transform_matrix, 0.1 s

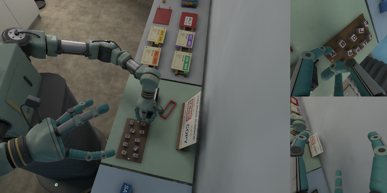R 430 -220 528, 88 43 -20, 47 -82 32, 142, tips 0 -82 147, 71 41 147, -71 41 147. L 540 -24 66, -16 -44 -88, -29 -83 47, 38, tips 0 -28 101, 23 -13 146, -23 -13 146. Camera 526 -412 959, 3 51 -86, 100 -6 0
right matrix: 0.030 0.471 0.881 0.430 0.376 -0.823 0.427 -0.220 0.926 0.318 -0.202 0.528; gripper: 0.142; thumb: 0.000 -0.082 0.147; index: 0.071 0.041 0.147; middle: -0.071 0.041 0.147
left matrix: 0.943 -0.293 -0.157 0.540 -0.333 -0.833 -0.442 -0.024 -0.001 0.469 -0.883 0.066; gripper: 0.038; thumb: 0.000 -0.028 0.101; index: 0.023 -0.013 0.146; middle: -0.023 -0.013 0.146

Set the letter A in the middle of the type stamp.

right matrix: 0.030 0.471 0.882 0.431 0.377 -0.822 0.427 -0.220 0.926 0.320 -0.202 0.528
left matrix: 0.946 -0.287 -0.154 0.537 -0.325 -0.835 -0.444 -0.027 -0.001 0.469 -0.883 0.049; thumb: 0.000 -0.028 0.102; index: 0.022 -0.013 0.146; middle: -0.022 -0.013 0.146
